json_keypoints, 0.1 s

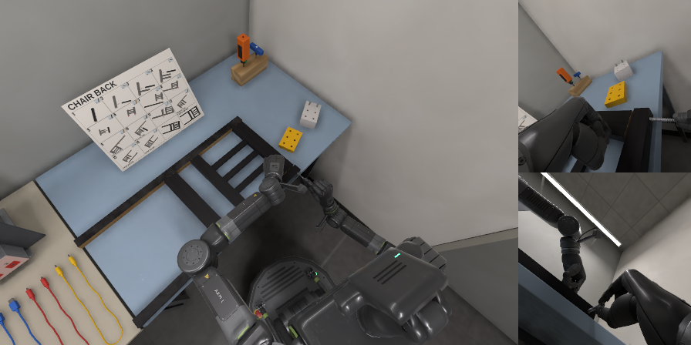R 440 -219 14, 97 22 5, -6 5 100, 0, tips 16 37 124, 17 54 126, 6 45 63, -10 43 56, -22 42 51. L 544 -139 35, 23 -27 -93, -77 53 -34, 0, tips 21 -44 80, 17 -48 125, 6 -44 75, -10 -41 66, -22 -39 60. Base. Camera 231 208 930, 33 -27 -90, -51 -86 7
{"right": {"points": [323.2, -245.5, 8.3, 440.6, -219.1, 4.3, 439.3, -218.0, 24.2], "thumb": [15.8, 37.0, 124.4], "index": [17.0, 53.6, 125.9], "middle": [6.2, 44.7, 62.9], "ring": [-10.0, 43.0, 55.6], "little": [-21.8, 41.6, 51.0]}, "left": {"points": [516.8, -106.1, 146.7, 536.4, -133.4, 31.1, 551.9, -144.1, 37.9], "thumb": [21.2, -44.2, 80.2], "index": [17.1, -48.1, 124.6], "middle": [5.8, -43.7, 74.8], "ring": [-9.8, -40.5, 66.1], "little": [-22.1, -38.8, 60.1]}, "base": [0.0, 0.0, 0.000]}

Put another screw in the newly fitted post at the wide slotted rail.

{"right": {"points": [325.3, -245.6, 8.8, 442.7, -219.2, 4.5, 441.5, -218.2, 24.5], "thumb": [16.0, 46.1, 122.3], "index": [18.2, 44.3, 122.6], "middle": [6.2, 44.7, 62.8], "ring": [-10.1, 43.3, 55.4], "little": [-21.3, 40.8, 51.1]}, "left": {"points": [516.7, -106.7, 138.1, 534.9, -132.9, 22.0, 550.4, -143.7, 28.6], "thumb": [20.8, -43.7, 80.9], "index": [17.1, -45.3, 123.7], "middle": [5.8, -43.7, 74.7], "ring": [-9.8, -40.5, 66.0], "little": [-22.7, -39.0, 60.5]}, "base": [0.2, 0.1, 0.000]}
